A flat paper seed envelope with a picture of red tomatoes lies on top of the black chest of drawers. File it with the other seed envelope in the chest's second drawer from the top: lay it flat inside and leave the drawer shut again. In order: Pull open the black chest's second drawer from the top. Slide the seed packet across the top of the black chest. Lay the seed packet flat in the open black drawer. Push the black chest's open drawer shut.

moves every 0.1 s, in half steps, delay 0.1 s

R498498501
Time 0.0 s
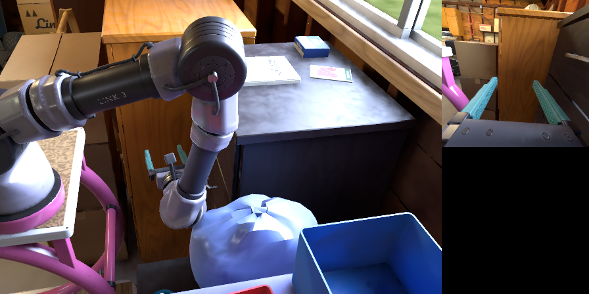C536 R466662465470507595595500530080e499562397

R498502505496502500500
R499506512487506502500
R501512520479510502500
R502518526470514504500
R504522530466516504500
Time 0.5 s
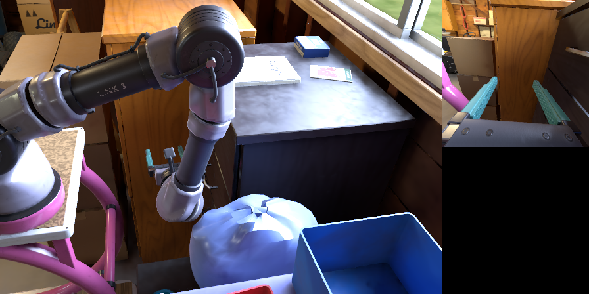C536 R466664467473514595596503526080e498559403

R505522531464518505500
R506522530462518504500
R505522529462516504500
R506522526462516504500
R505522524462516504500
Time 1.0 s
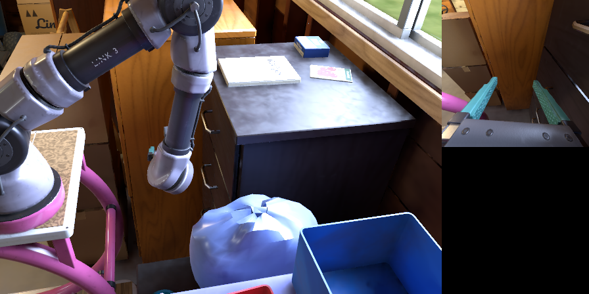C536 R468671476487546588599513508080e487546425

R505522524462516504500
R505524524463516503500
R506524521463516503500
R505522520463516503500
R505520518461516502500
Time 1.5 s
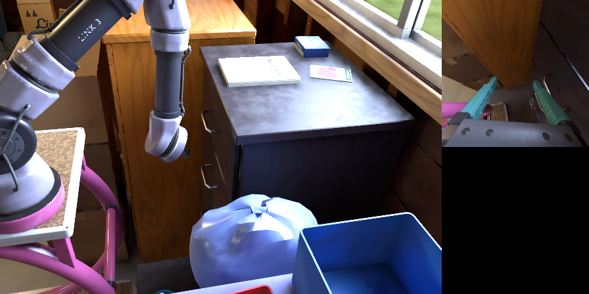C536 R470677482496572569598516489080e470536446

R506520517462516499500
R505520518462516499500
R503520514463518498500
R502518513462516495500
R500518509461514493500
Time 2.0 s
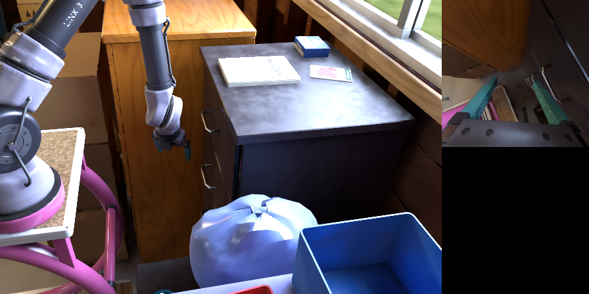C536 R471683486504591541595509470080e451530460

R502516508462512490500
R504514504462510488460
R507508501463508485460
R511504499464504482460
R512500496463502480500
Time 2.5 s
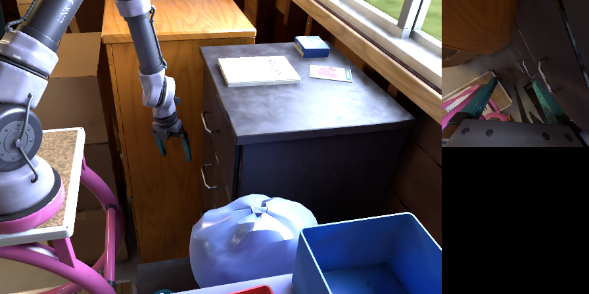C536 R473687488517598508591488461078e440531469

R510498493463500480468
R509494491463498480500
R508492489463496480500e454526543
R505492488465494480500e446532548
R504492485466492477500e442536549
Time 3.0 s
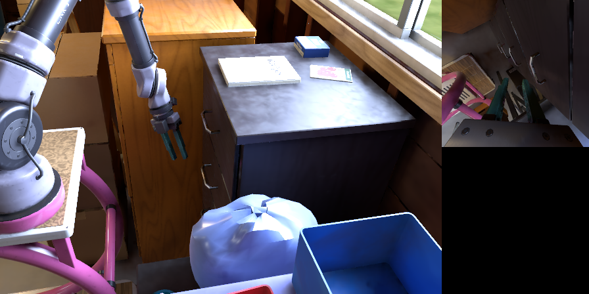C536 R476686486534591478587461471030e431536478

R506496481468490476500e438542551
R507496483470488472500e430548553
R508496485472488471500e423554552
R509496487476486470500e420560549
R509498487478486471500e420564545
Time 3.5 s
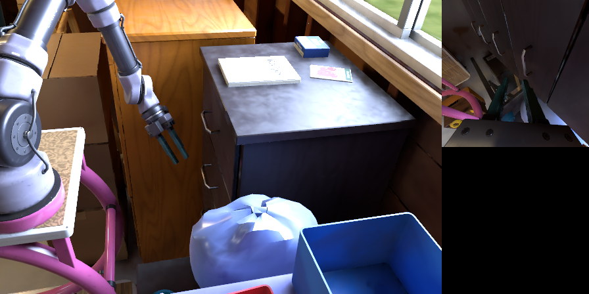C536 R478686482556572459577437493030e414547491

R507498487478484471500
R506498490480486474500
R504498494486490480500
R502498495494494487500
hold
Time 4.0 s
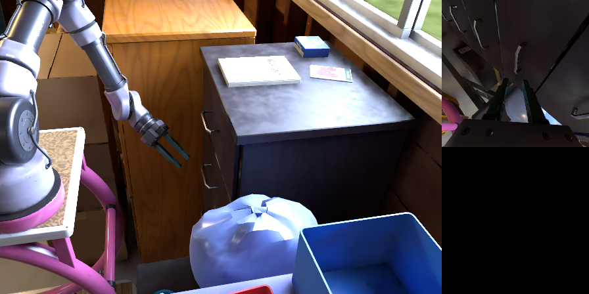C536 R479686480574551457561422512030e396562500

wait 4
R497498499
hold
hold
R501500497
R513510500
R528524502
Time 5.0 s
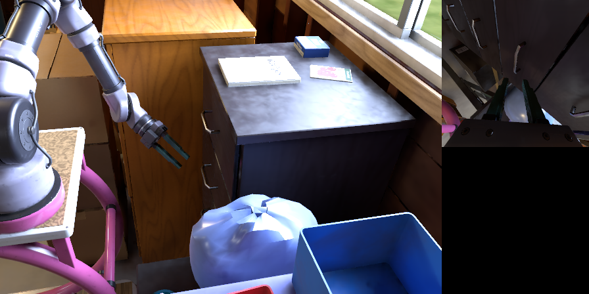C536 R479686480575550457560421513030e394564500

R542536503
R549542504
R548542507500500500500
R542536508
R534526505
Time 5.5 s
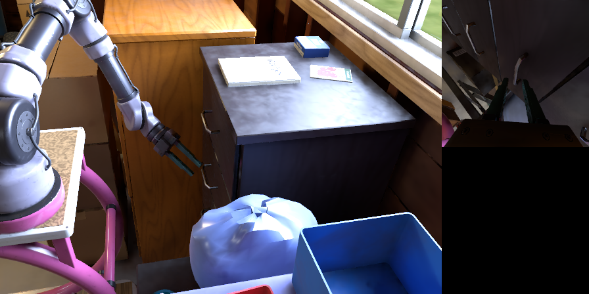C536 R490695481575550457560421513030e403574503

R526520503
R514510502
hold
hold
R499498498500500500470
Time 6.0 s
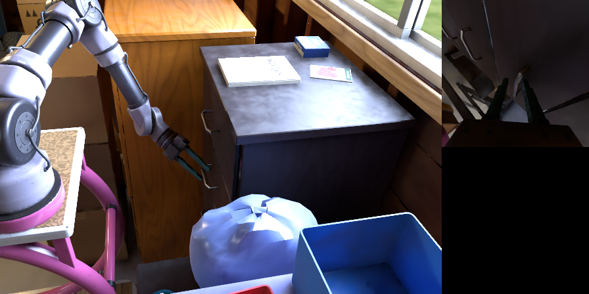C536 R496700482575550457560421513030e407580504

hold
hold
hold
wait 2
R492500497
R475500495
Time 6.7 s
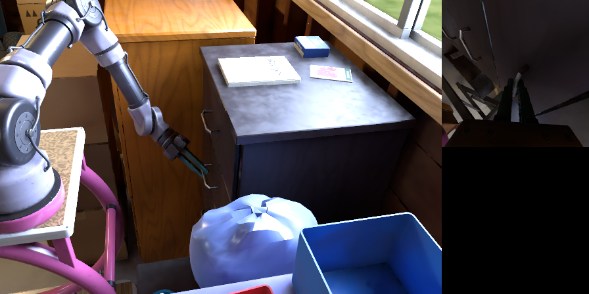C536 R496699482575550457560421513010e408580504

R453500490
R425500484
R405500481
R393500478
R393500478
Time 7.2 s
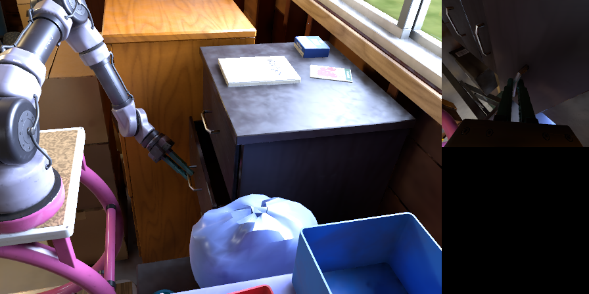C536 R482699479575550457560421512010e398578504

R390500477
R388500478e423490489
R390500477e424490487
R392500476
R395500479
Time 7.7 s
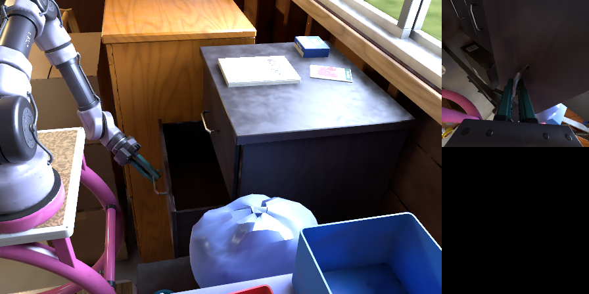C536 R456699474575550457560421512010e379576502

R402500480
R420500484
R440500488499500503520
R462500492
R477500494
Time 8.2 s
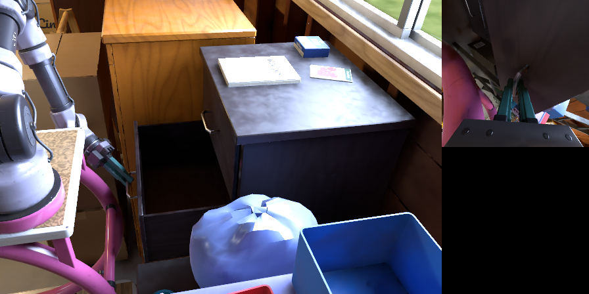C536 R437700470575550457560421513010e367573499

hold
hold
R499498498500500500500
hold
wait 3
R482486509
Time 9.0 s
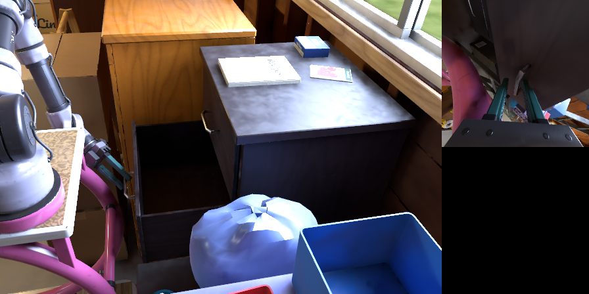C536 R435700470575550457560421513030e366573498

R465472520
R455448522503498501500
R461426520503496501500
R479404517503492501500
R505396518504490498500
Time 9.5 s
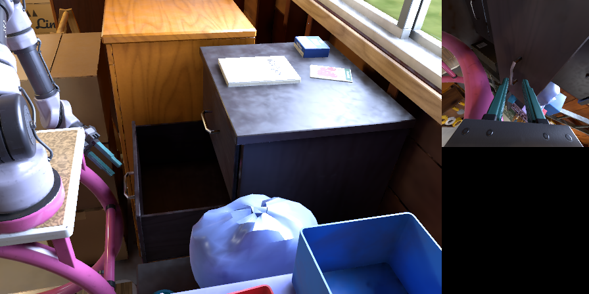C536 R427688474575552459561422513030e364562493

R532396515505488497500e506406450
R547400514504488496500
R560406512504488496500
R566410511504488496500
R571412511504486496500
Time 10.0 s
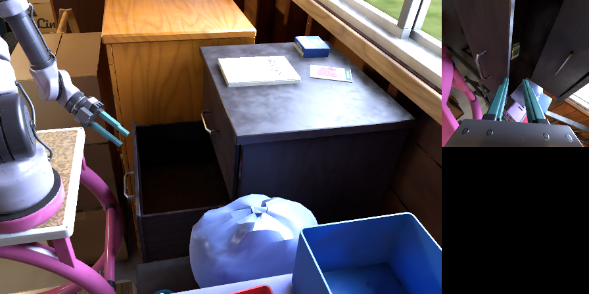C536 R438662479580552470558420516030e367537480

R572412511506486495500
R574412510506486495500
R572414509504486496500
R572414509505486497500
R573414508507488496500
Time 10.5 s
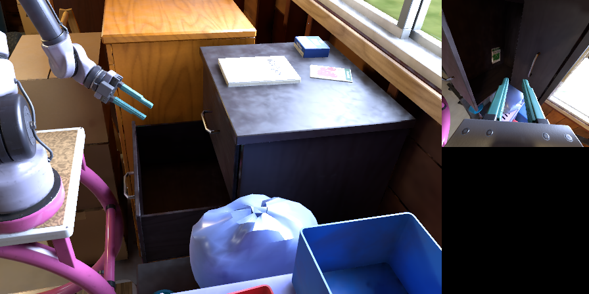C536 R457639482585550483553417519030e378519466

R575416507507488496500
R578418508505486497470
R579420510505486497500
R581422509506486499500
R583428510506486499500
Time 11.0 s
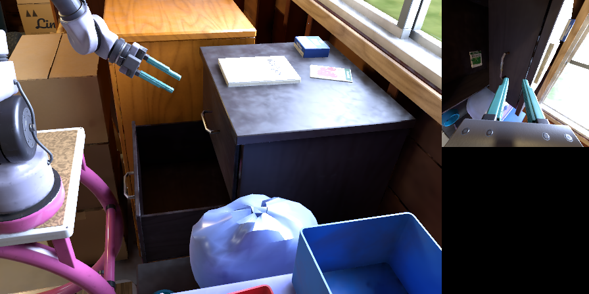C536 R477618484587550495550416520030e392505447

R588432510505486502500
R591438512505486502500
R594440513506488504500
R597448514506488504500
R598456513506486504500
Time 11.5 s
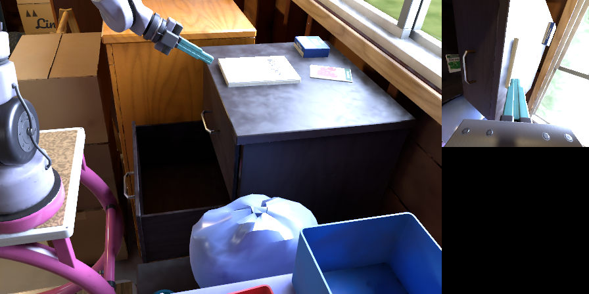C536 R499603487585552507549416521000e402499433

R601466514504486504500
R603472513504488504500e531510522
R605480517505488506500e537516533
R606488516505486506500e548520538
R608496515505486506500e563524536
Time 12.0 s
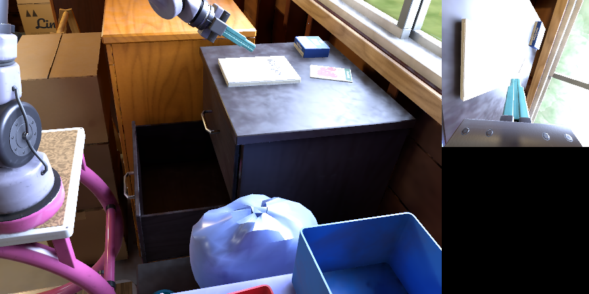C536 R529595491581556519551417524000e411500435

R606504514504488504500e578528526
R606508516504488504500e594528509
R606512516504488504500e606530492
R606512516504488504500e610534483
R605512517504488504500
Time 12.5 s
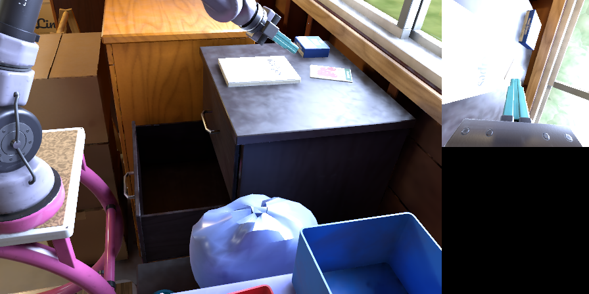C536 R557598495575559530553419527000e432508441

R602510516504488503500
R596508517505488502500
R574502514504490500500
R555498508504492500500
R526496507
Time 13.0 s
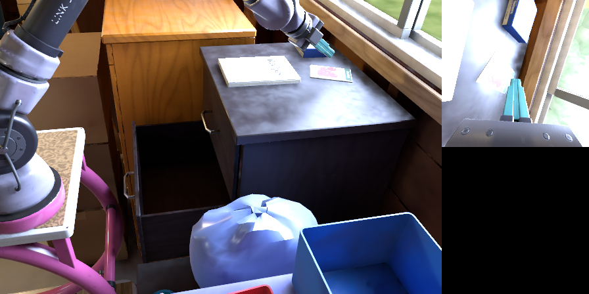C536 R581601498571560538552420529000e455519439

hold
hold
hold
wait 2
R496496502
hold
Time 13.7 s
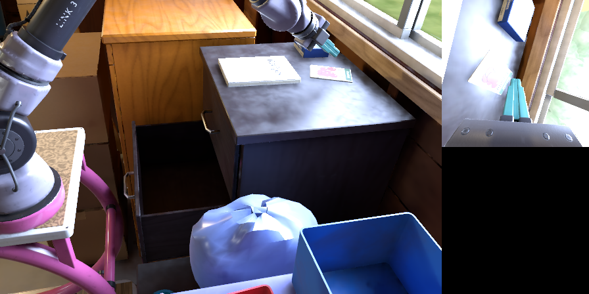C536 R584601499570559540552419529000e459521437

R496496502
hold
R496496502
hold
R504506504500496500500
R513522509500488500500
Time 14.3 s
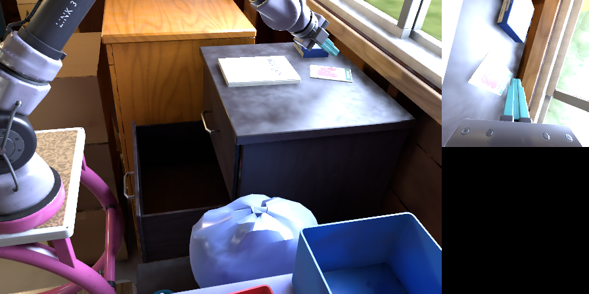C536 R583600499570559540552419529000e459521438

R524540512500480500500
R528546515500476500500
R521546512500482500500
R508538507502490499500
R497524495
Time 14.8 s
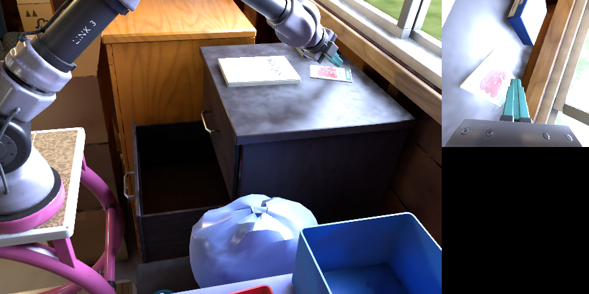C536 R589611502563560549547420537000e473529429

R494510474500500500500
R491510455496500502500
R490510445
R488510441497500504500
R488510441
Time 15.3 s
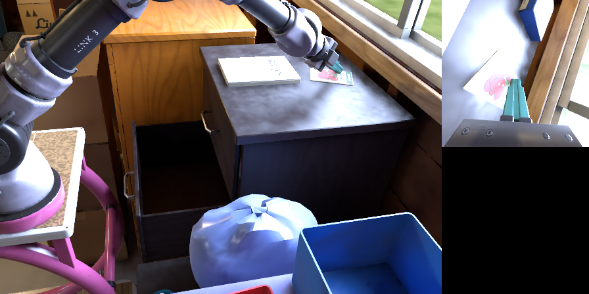C536 R588612496563559551545419537000e476529418

R488510441496500504500
R489510443
R487510444496502504500
R486510442
R482510442496500504500
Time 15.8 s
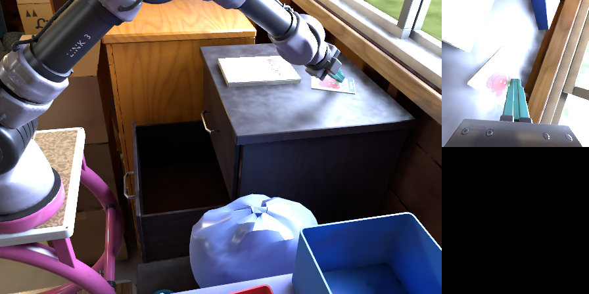C536 R586612483562560550547420538000e475526407

R477510442
R472510445496500504500
R467510447496502506500
R460510455
R454510458496500504500
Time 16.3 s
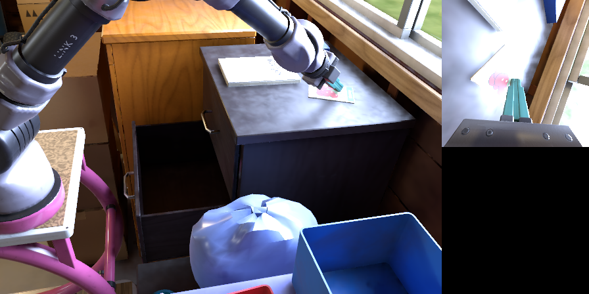C536 R581612470561562549548422539000e471522396

R449510461496500504500
R443510471496500506500
R439510477
R436510483496500506500
R433510487
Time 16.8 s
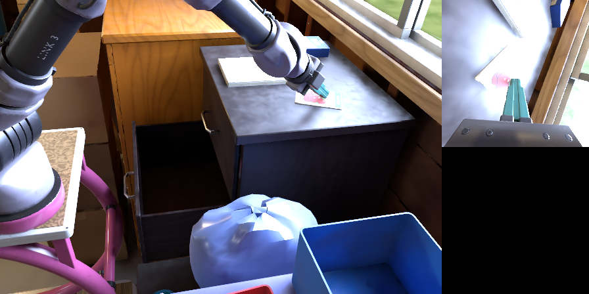C536 R569613462560564548550423540000e465517385

R430510490496500506500
R432510489496500504500
R431510492496500504500
R433510491496500506500
R431510492496500506500e469484487
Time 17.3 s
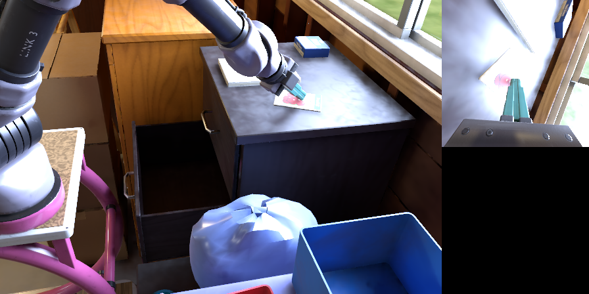C536 R554613459559566547551425542000e457512380

R432510489496500506500e469484487
R432510489496500506500
R431510492
R433510491496500506500
R433510491
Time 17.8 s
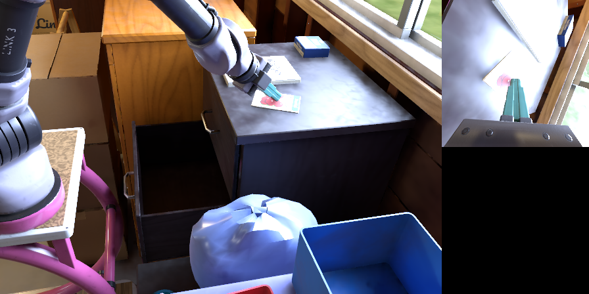C536 R538613457558568546552426543000e448508374

R431510492496500506500
R437510491
R444510495
R460510496
hold
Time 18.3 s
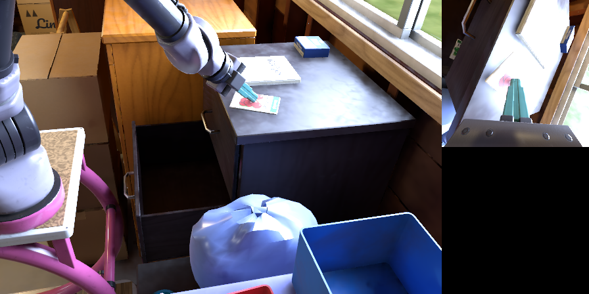C536 R525613455557569545554428543000e439505371

hold
hold
R479510497
R463510494
R453510492
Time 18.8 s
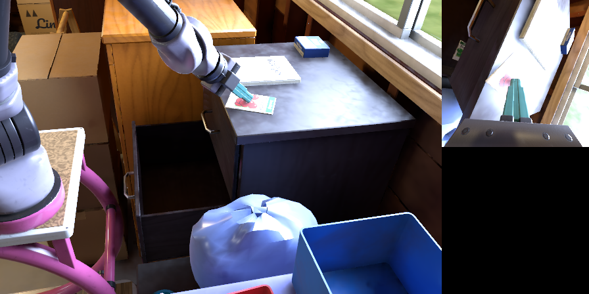C536 R522613454557569545554428543000e438504371

R453510492
R456510493
R462506495
R473488496
R483468497497500504500
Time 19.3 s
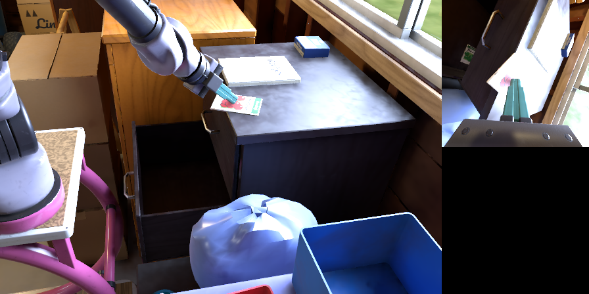C536 R512613452557569545554428543000e432503367

R492462502497506499500
R493472508498512496500
R495486512501522493500
R496494515501530488500
R496498520502534486500
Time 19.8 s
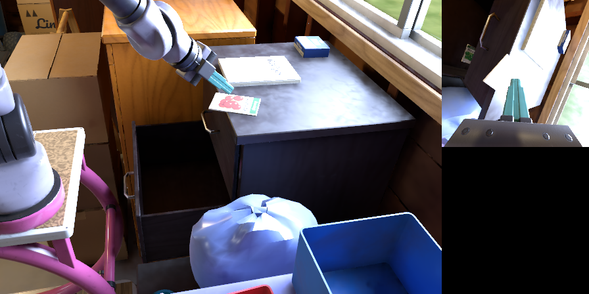C536 R510606453561569539556427539000e420497378

R495498521502534486500e508494561
R494496519502534486500e515498557
R492496515502534486500e529502548
R488496511501536484500e541508542
R484498508499536485540e550512542
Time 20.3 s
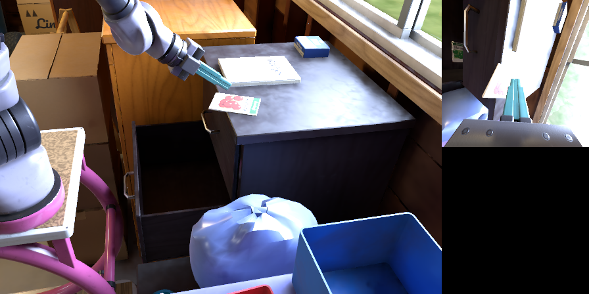C536 R509606457577560521556420522000e423496391

R480498505499536485500e551514544
R477498503502536486500e551516548
R470496499501536484500e545518554
R468496494499536485500e540518561
R465496493499536485500e532518564
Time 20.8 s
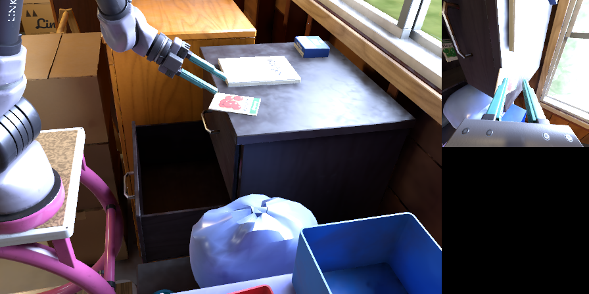C536 R504606458587548493549413502040e436500403

R463496489501536484500e524518566
R463496489502536486500e517518565
R463496489502534486500e512518563
R469496491501528488500
R477498494500520491500
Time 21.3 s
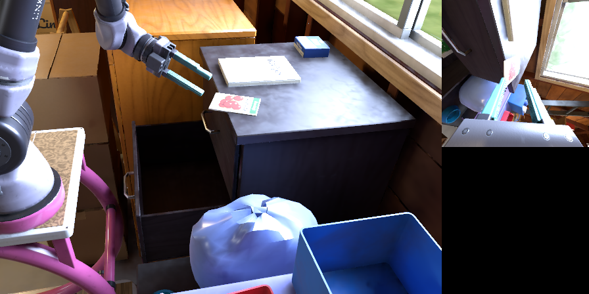C536 R495606455586537465535407488040e441504419

R487498496500512496500
hold
R497498499
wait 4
R499500498
hold
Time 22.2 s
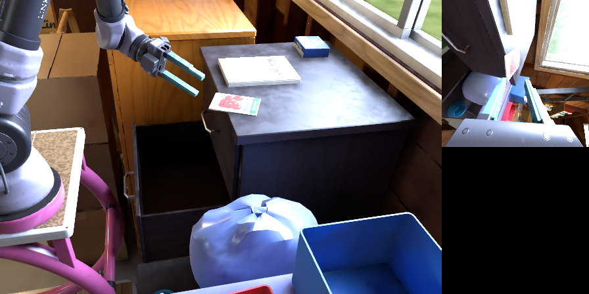C536 R492606455584534457530406484040e441506424

R499498498
hold
hold
R500510500496500493500
R501520497492498484500
R504532496488498477500
